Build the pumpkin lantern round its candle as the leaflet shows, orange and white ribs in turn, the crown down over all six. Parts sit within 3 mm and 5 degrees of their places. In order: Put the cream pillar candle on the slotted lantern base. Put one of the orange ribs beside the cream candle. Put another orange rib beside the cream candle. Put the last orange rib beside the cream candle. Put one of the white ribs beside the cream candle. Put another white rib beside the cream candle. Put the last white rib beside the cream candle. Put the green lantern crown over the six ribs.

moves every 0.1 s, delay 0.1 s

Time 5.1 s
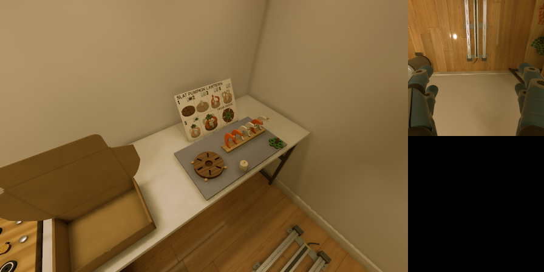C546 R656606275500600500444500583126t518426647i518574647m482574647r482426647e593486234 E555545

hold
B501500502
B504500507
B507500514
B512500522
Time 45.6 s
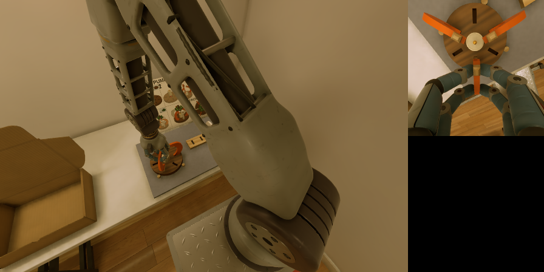C551 R453649342501600500600499499002t518492645i518510646m482510646r482492646e478498318 E473551

R500506500
R500506500
R500506500
R500506500
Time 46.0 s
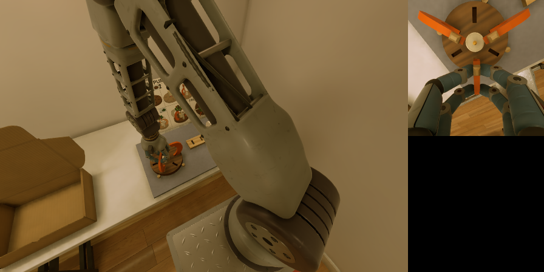C551 R453651342500600501600500499002t518492645i518510646m482510646r482492646e477499319 E473551

R500506500
R500505500
hold
R500500500
hold
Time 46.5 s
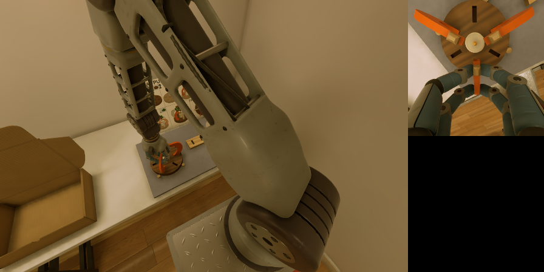C551 R453652342500600500600500499002t518492645i518510646m482510646r482492646e476501320 E473551

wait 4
Rt500520489i500468481m500468480r500531481
R500499500t500505498i500491497m500491497r500508497
Rt500499500i500500501m500500501r500500501
Ri500501500m500501500r500500499
Rt500500499r500500499
Rt500500499i500500499m500500499r500500499
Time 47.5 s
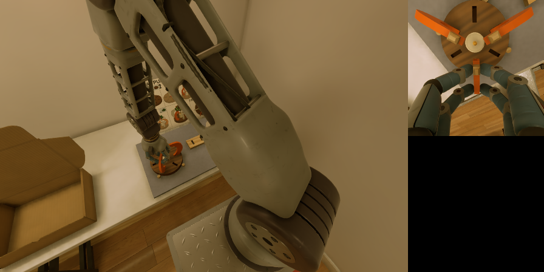C551 R453652342500600500600500499007t518489646i518513647m482513647r482489646e476500320 E473551

Rt500497499i500503499m500502499r500498499
R500497500t500492500i500507499m500507499r500491500
R500489500t500488501i500511500m500511500r500487500
R501480501500498501500t500491501i500508500m500509500r500490500
R506474505500489500500
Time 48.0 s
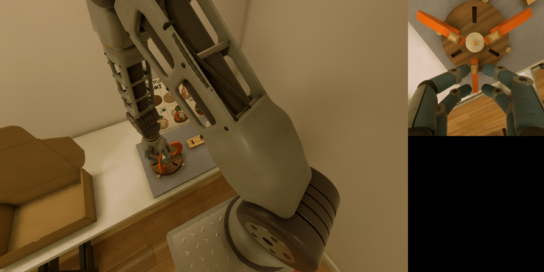C551 R453649342500600501600500499025t518480646i518520646m482520646r482480646e478497318 E473551

R512472511500478500500i500501500m500501500r500498500
R520478518500464500500
R526487524500454500500r500500501
R529494527500448500500
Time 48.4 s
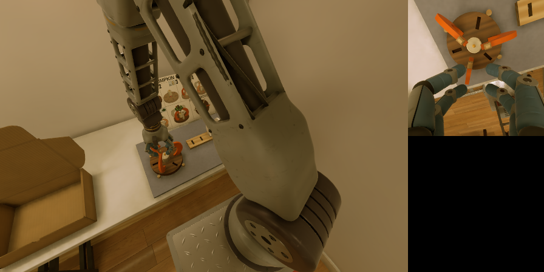C551 R459640347500600501593500536030t518477646i518523646m482523646r482477646e488491318 E473551

R530496528500446500500
R530497528500445499500
R530499527501445499500
R530500527501445500500
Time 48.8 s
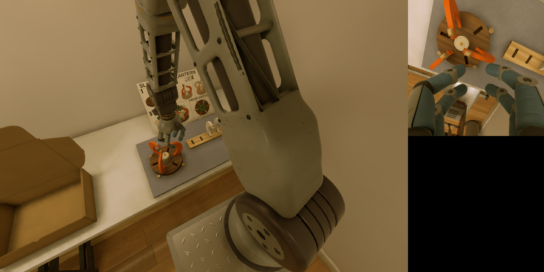C551 R471638359500600500543500590030t518477646i518523646m482523646r482477647e496490324 E473551

R530500527500445500500
R530500527500445499500
R529500527501445499500
R529501527501445500500
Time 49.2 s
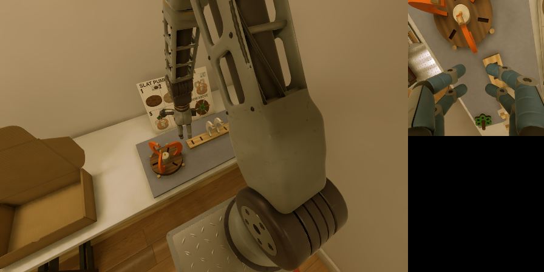C551 R483638370500600500468500595030t518477646i518523646m482523646r482477647e504492331 E473551

R529501528500446500500
R530502528500446499500
R530503527501445499500
R530503527501445500500
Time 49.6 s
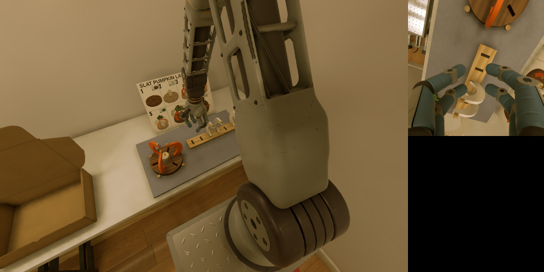C551 R495639381500600500411500546030t518477646i518523646m482523646r482477647e512494337 E473551

R529504527500446500500
R527506525500450499500
R524509522501455499500
R517513515501468500500
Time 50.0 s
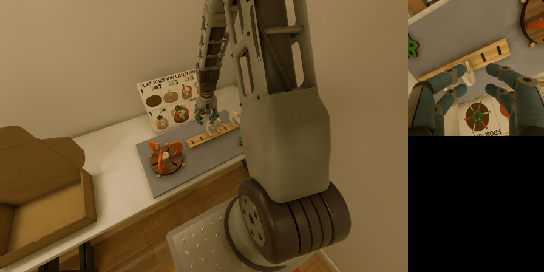C551 R506640390500600499402500483030t518477646i518523646m482523646r482477647e517497342 E473551

R510516509500481500500
R504512503500492500500
R502505502
hold
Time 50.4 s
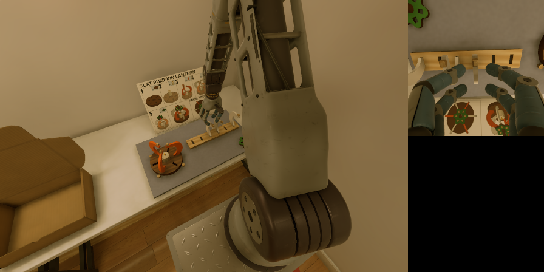C551 R511646395500600500412499452030t518477646i518523646m482523646r482477647e520502347 E473551

hold
R499507500t500501500m500499500r500502499
R499514500t500504500i500496500m500496500r500506499
R500517500r500505500
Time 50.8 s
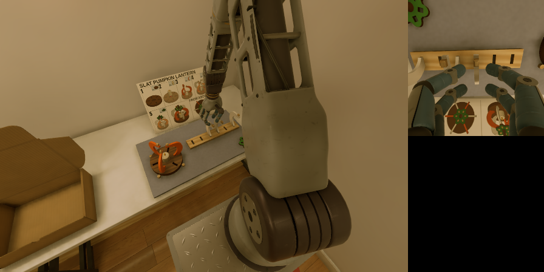C551 R511648395500600500412500452029t518478646i518523646m482522646r482478646e519504348 E473551

R500515500t500504500i500496500m500496500r500504500
R500512500t500504500i500496500m500496500r500504500
R500508500t500504500i500496500m500496500r500505500
Rt500504500i500496500m500496500
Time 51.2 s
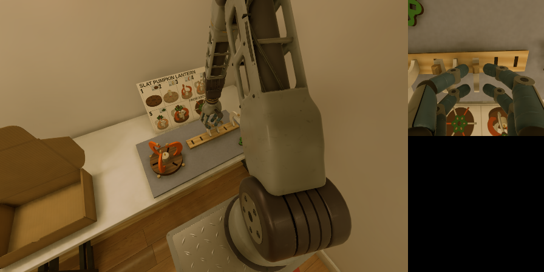C551 R511653395500600500412500452019t518483646i518518646m482517646r482484646e519507351 E473551

Rt500504500i500496500m500496500r500504500
Rt500504500i500496500m500496500r500505500
Rt500504500i500496500m500496500
Rt500504500i500496500m500496500r500505500
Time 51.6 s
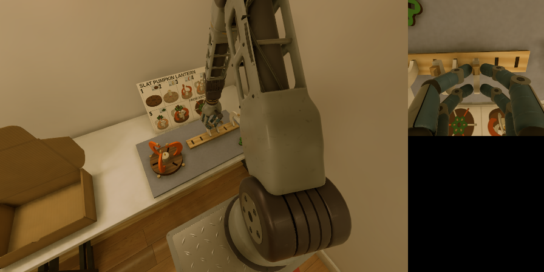C551 R511654395500600500412500452010t518488646i518514646m482513646r482488646e519507351 E473551

Rt500504500i500496500m500501500r500501500
Rt500511495i500483492m500483492r500518491
Rt500523487i500466479m500465479r500534478
Rt500531478i500456465m500455466r500544465
Ri500457467r500543466
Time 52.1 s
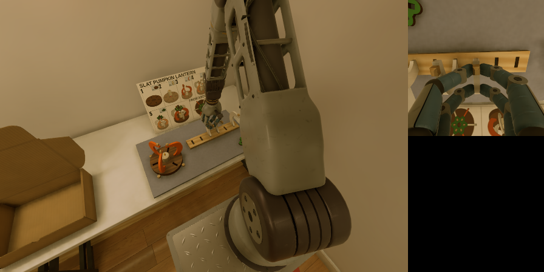C551 R511654395500600500412500452003t518492646i518510646m482510646r482492646e519507351 E473551

R500499500m500457467
R500491500t500529480r500542467
R499482499
R493474497500501500500
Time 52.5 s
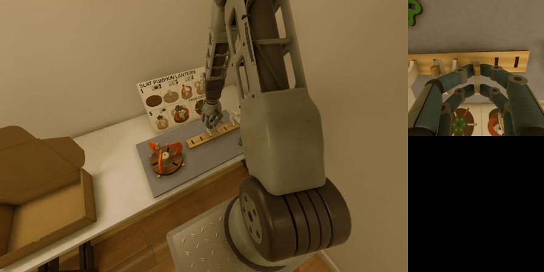C551 R511653395500600500412500452002t518493645i518510645m482510645r482492645e519506350 E473551

R484471493500504500500
R465476484500509500500
R448485475499513500500
R437492470499516500500
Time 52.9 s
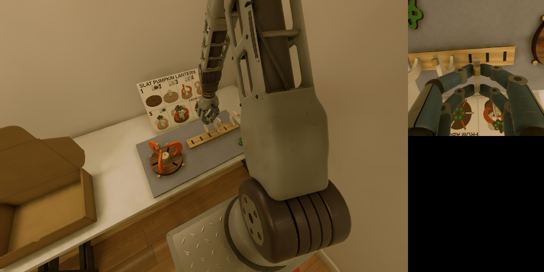C551 R501641390500600500408500460002t518493645i518510645m482510645r482492645e512498341 E473551

R434494470500518500500
R432497469500518500500
R433499469499517501500
R438502470499516501500
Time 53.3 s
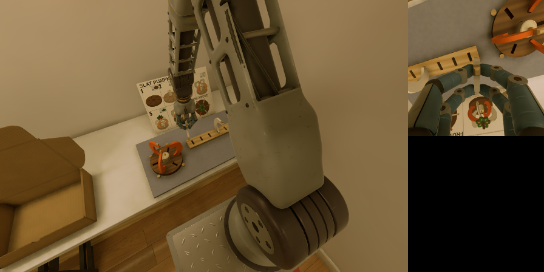C551 R474639378500600500401500483002t518493645i518510645m482510645r482492645e496497332 E473551

R445507474499515501500
R462514482500511501500
R479518491500506501500
R493514497
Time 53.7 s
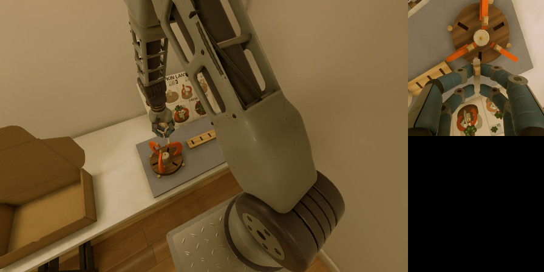C551 R454643369500600500400500501002t518493645i518510645m482510645r482492645e485501329 E473551

R497508500
R500503500
hold
hold
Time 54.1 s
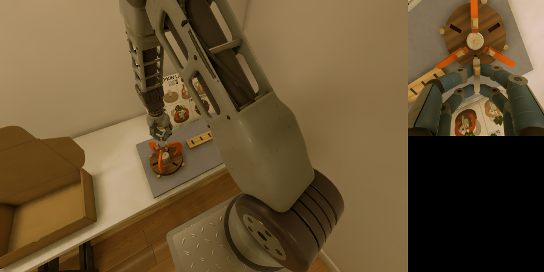C551 R453646368499600500400499502002t518493645i518510645m482510645r482492645e484502330 E473551

hold
R501501499
R501503498
R501505498
R500506499
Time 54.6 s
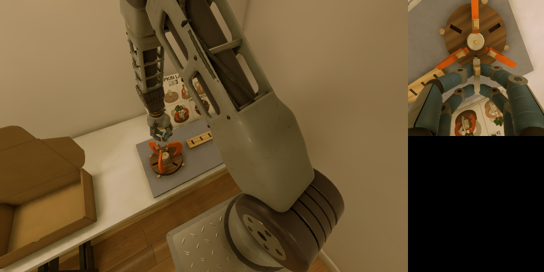C551 R453647368499600500400499502002t518493645i518510645m482510645r482492645e484503330 E473551

R500506500
R499506500
R500506500
R500506500
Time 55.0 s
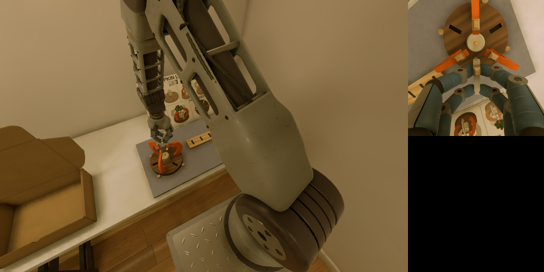C551 R453650368499600500400499502002t518493645i518510645m482510645r482492645e483505331 E473551

R500506500
R500506500
R500506500
R500505500
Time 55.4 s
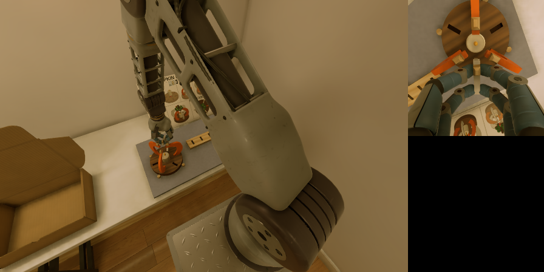C551 R453652368499600500400499502002t518493645i518510645m482510645r482492645e482506332 E473551

hold
R500500500
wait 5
R500500500t500517491i500473485m500473485r500526485
R500499500t500502499i500497499m500497499r500503499
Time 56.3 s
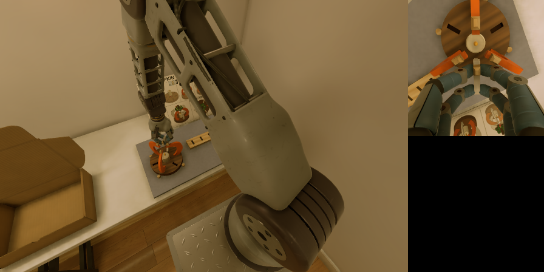C551 R453652368499600500400499502002t518492645i518510646m482510646r482492646e482506333 E473551

Rt500499500i500500501m500500501r500500501
Ri500501500m500501500r500500499
Rt500500499r500500499
Rt500500499i500500499m500500499r500500499
R500499500t500497499i500503499m500503499r500497499
R500497500t500490501i500509500m500509500r500490500
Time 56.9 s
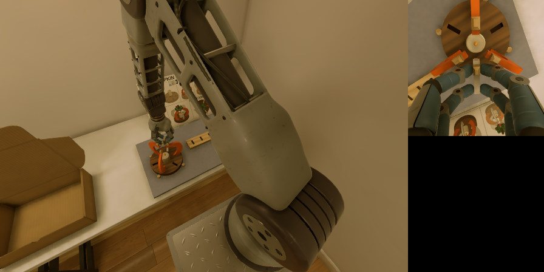C551 R453652368499600500400499502008t518489645i518513646m482513646r482489646e482506332 E473551

R500489500t500488501i500511500m500511500r500487500
R502482502i500507501m500507501r500490501
R511477509500498500500r500495501
R522477519500495500500
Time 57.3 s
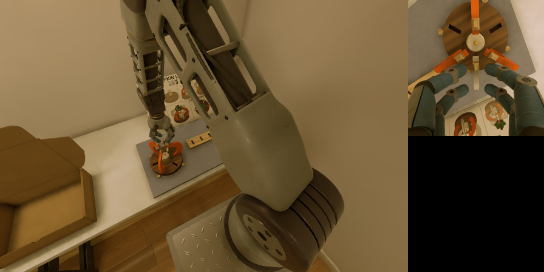C551 R454647368499600500400499502029t518478646i518523646m482523646r482478646e485502331 E473551

R538482529500491500500
R549489536500488499500
R558495538500486499500
R560496536500486499500
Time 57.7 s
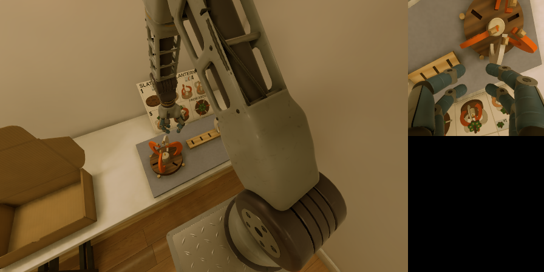C551 R470641380499600500401499488030t518477646i518523647m482523647r482477647e498499336 E473551

R562497533500486500500
R563498530500486500500
R565500527501487499500
R565501524501487499500
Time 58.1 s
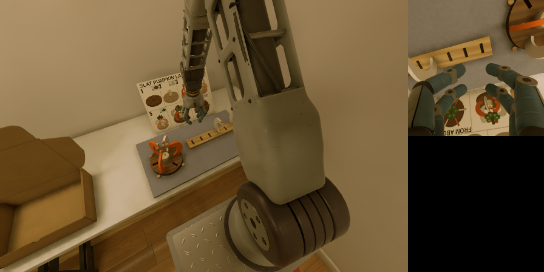C551 R496640394499600499405499469030t518477646i518523647m482523647r482477647e514499343 E473551

R561504520501488499500
R553508515500489499500
R536514508500492499500
R520516504
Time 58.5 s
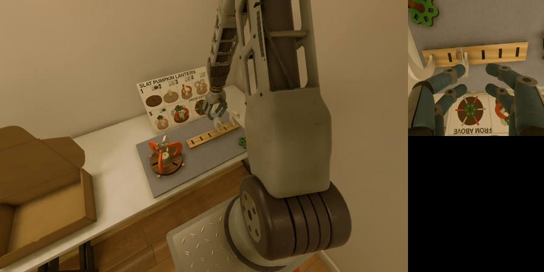C551 R517641400500600500411499455030t518477646i518523647m482523647r482477647e524501347 E473551

R508512501501499500500
hold
hold
hold
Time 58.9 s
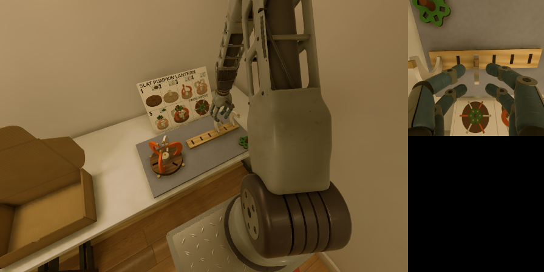C551 R523646401500600500412500452030t518477646i518523647m482523647r482477647e528504349 E473551

R499507500t500501501i500498500m500498500r500502500
R499514500t500504501i500495500m500495500r500505500
R499517500t500504500i500495500m500495500r500505500
R500515500t500506500i500495500m500495500r500505500
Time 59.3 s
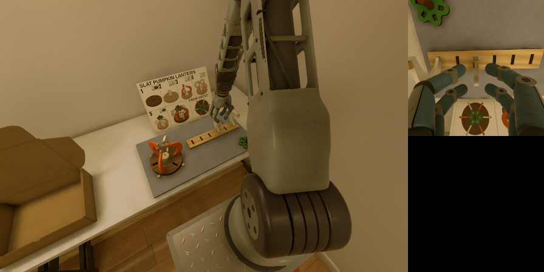C551 R523649401500600500412500452025t518479647i518520647m482520647r482480647e527507352 E473551

R500511500t500506500i500495500m500495500r500505500
R500508500t500505500i500495500m500495500r500505500
R500503500t500506500i500495500m500495500r500505500
Rt500505500i500495500m500495500r500505500
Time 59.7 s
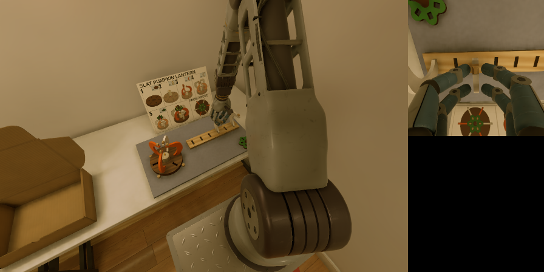C551 R523653401500600500412500452014t518485647i518515647m482515647r482485647e527509353 E473551

Rt500505500i500495500m500495500r500505500
Ri500497500m500495500r500505500
Rt500507497i500491496m500491496r500509496
Rt500519490i500472485m500473485r500527485
Rt500530480i500458470m500459470r500540470
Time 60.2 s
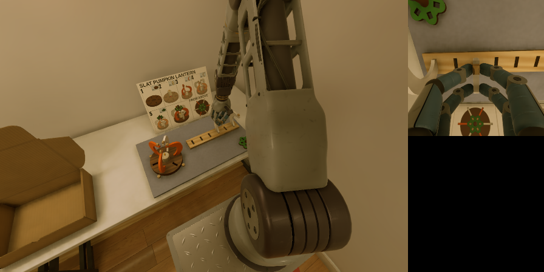C551 R523654401500600500412500452005t518490647i518511647m482510647r482490647e527509353 E473551

Rt500533477i500455464m500456464r500544465
Rt500532478i500456465m500456466r500543467
Rm500457466
R500498500
R500491500
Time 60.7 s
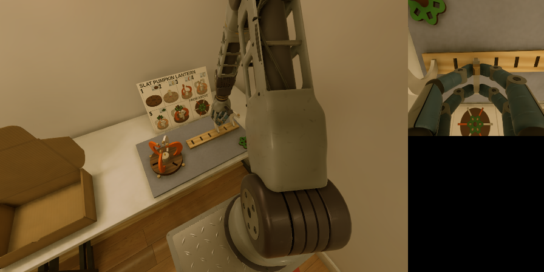C551 R523653401500600500412500452002t518492646i518510646m482509646r482491645e527509353 E473551

R499482499500499500500
R493475496500496500500
R485473490500492500500
R472471482500485499500
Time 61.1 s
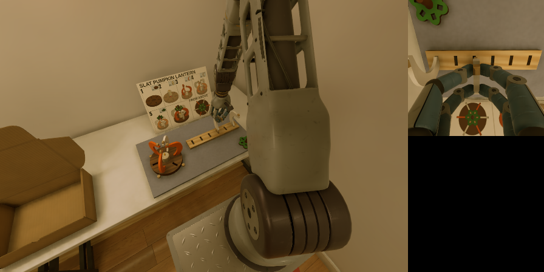C551 R521646400500600500414500449002t518492646i518510646m482509646r482491645e527505350 E473551

R461470474499478500500
R453470469499473500500
R451470467500472500500
R448470466500471500500
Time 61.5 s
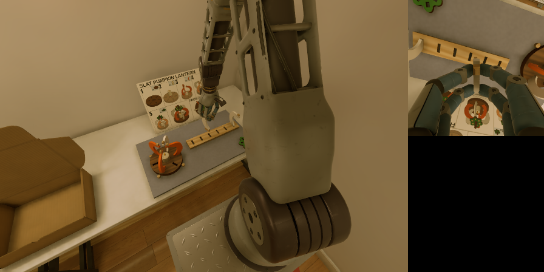C551 R505634390500600500434500424002t518492646i518510646m482509646r482491645e519494339 E473551

R448471466499471500500
R448473466499471500500
R448474466499471501500
R448475465499471501500
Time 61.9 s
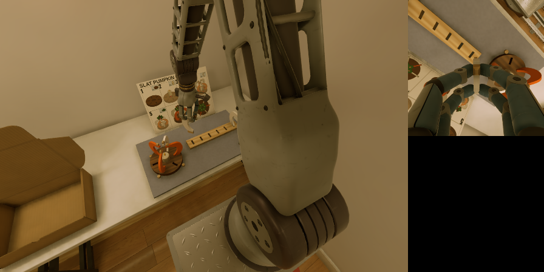C551 R481621374501600500475500403002t518492646i518510646m482509646r482491645e507484321 E473551

R447477465499470500500
R446480465499470500500
R445486465499469501500
R446499465499470501500
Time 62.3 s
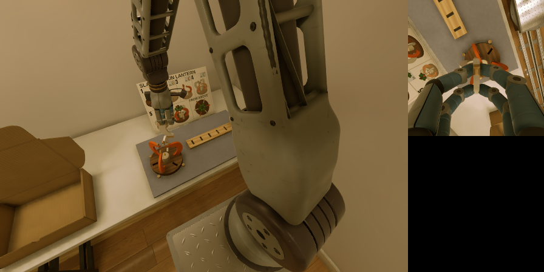C551 R459613360501600500518499402002t518492646i518510646m482509646r482491645e499481310 E473551

R450514466499472500500
R462537475500479500500
R476554484500486501500
R488561493500493501500
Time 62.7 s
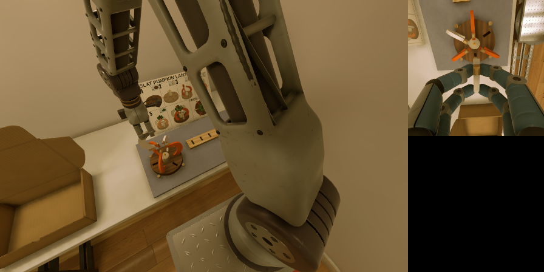C551 R442625349501600500548499412002t518492646i518510646m482509646r482491645e485488310 E473551

R496555497
R500543500
R500531501
R500518500
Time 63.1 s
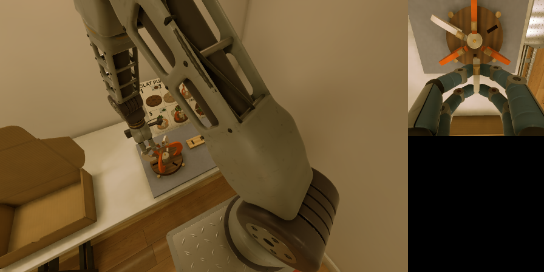C551 R441643348501600500550499413002t518492646i518510646m482509646r482491645e477497316 E473551

R500509500500500500500
hold
hold
hold
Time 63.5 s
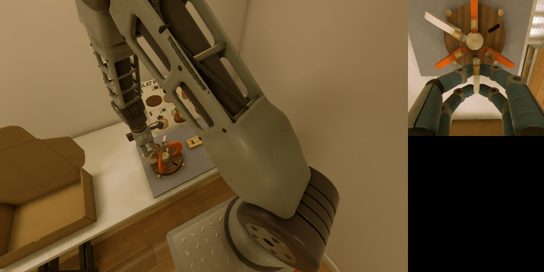C551 R441646348501600500550499413002t518492646i518510646m482509646r482491645e475500319 E473551

R500500500
R500503501
R501505501
R501506501
R500505501
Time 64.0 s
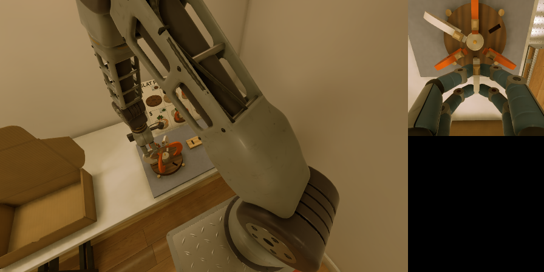C551 R442648348501600499550499413002t518492646i518510646m482509646r482491645e474501319 E473551

R500506501
R500506500
R500506499
R500506500
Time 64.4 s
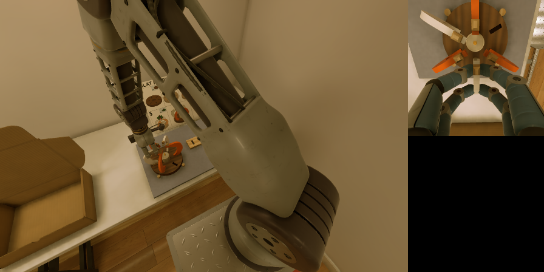C551 R441650348501600499550499413002t518492646i518510646m482509646r482491645e473503320 E473551

R500506500
R500506500
R500505500
R500503500
